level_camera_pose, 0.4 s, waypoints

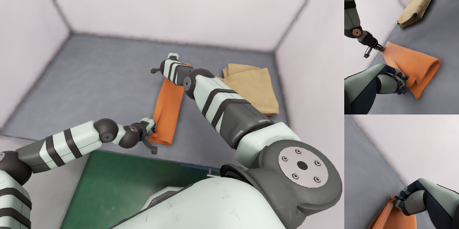R 0 660 684, 5 93 35, 11 -36 93, 0, tips 11 31 103, 18 40 105, 4 41 105, -11 38 102. L -91 658 283, 0 100 1, -34 1 -94, 0, tips 13 -48 101, 20 -52 105, 4 -31 99, -10 -40 102. Base. Head -26 60. Camera 1509, 0 87 49, 100 0 0
R500665421505593535511464593000t500500500i500500500m500500500r500500500 L477664321500600501466501406000t500500500i500500500m500500500r500500500 B500500500 E500500

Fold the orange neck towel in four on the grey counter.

R500666421506593535512465593000t508538476i496475484m501487493 L478666321t506472478i496524489m500503498r500499500
